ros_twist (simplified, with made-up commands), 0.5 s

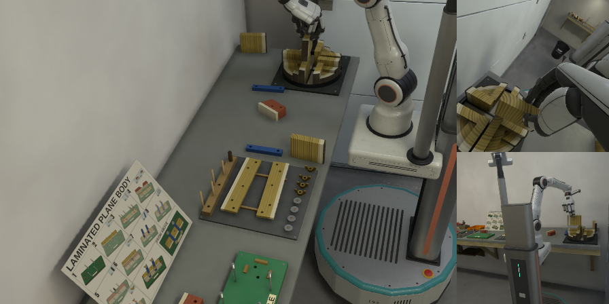R 436 -268 1098, 2 -14 -99, -100 -5 -1, 21, tips 21 45 176, 33 87 178, 9 87 178, -14 60 79, -31 59 72. Base. Camera 46 1541 2164, 30 -67 -68, -94 -33 -9

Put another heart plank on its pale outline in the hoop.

twist: {linear: {x: -0.030, y: 0.003, z: -0.023}, angular: {x: 0.00, y: -0.01, z: -0.07}}
gripper: {position: 0.006}
thumb: {thumb_x: 0.000, thumb_y: 0.000, thumb_z: 0.000}
index: {index_x: 0.000, index_y: 0.000, index_z: 0.000}
middle: {middle_x: 0.000, middle_y: 0.000, middle_z: 0.000}
ring: {ring_x: 0.000, ring_y: 0.000, ring_z: 0.000}
little: {little_x: 0.000, little_y: 0.000, little_z: 0.000}
cmd_vel: {linear: {x: 0.000, y: 0.000}, angular: {z: 0.000}}
